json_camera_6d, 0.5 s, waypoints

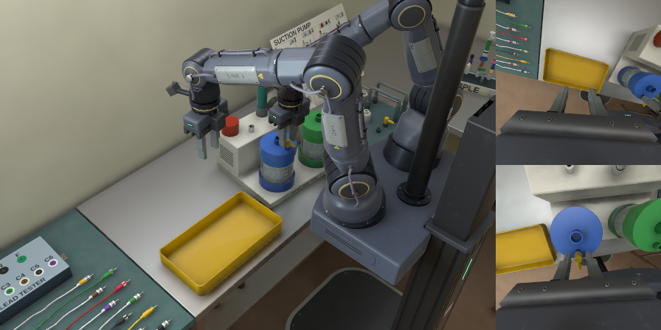R 113 -73 1453, 1 75 66, 77 -43 48, 28. L -95 -40 1244, 1 75 66, 56 -55 62, 39. Base. Camera 1121, 0 -75 -66
{"right": {"position": [0.113, -0.073, 1.453], "rotation": [-0.642, -0.506, 0.576, 0.767, -0.431, 0.476], "gripper": 0.028}, "left": {"position": [-0.095, -0.040, 1.244], "rotation": [-0.827, -0.368, 0.424, 0.562, -0.552, 0.617], "gripper": 0.039}, "base": [0.000, 0.000, 0.000]}

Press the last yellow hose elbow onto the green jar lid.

{"right": {"position": [0.133, -0.108, 1.448], "rotation": [-0.647, -0.507, 0.570, 0.763, -0.430, 0.483], "gripper": 0.028}, "left": {"position": [-0.096, -0.041, 1.244], "rotation": [-0.827, -0.368, 0.424, 0.562, -0.551, 0.617], "gripper": 0.039}, "base": [0.000, 0.001, 0.001]}
